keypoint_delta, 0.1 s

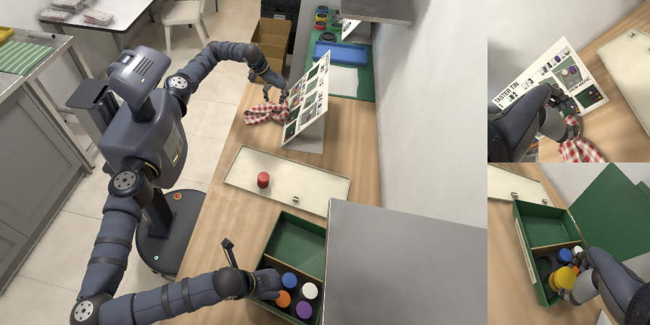R 59 889 198, 0 100 0, 97 0 23, 27, tips 14 18 124, 15 75 125, 6 45 63, -10 42 56, -22 42 51. L 129 797 914, 0 100 0, -99 0 16, 40, tips 15 -19 124, 21 -74 125, 4 -75 125, -12 -75 122, -28 -77 109. Base. Camera 1002, 0 81 59, 100 0 0

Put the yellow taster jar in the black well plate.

R500512500515500503486500496t502512498i501488498m500500500r500501499l500500500 L500500500504500500495500501t500500500i500500500m500501500r500500500l500500500 B500500500
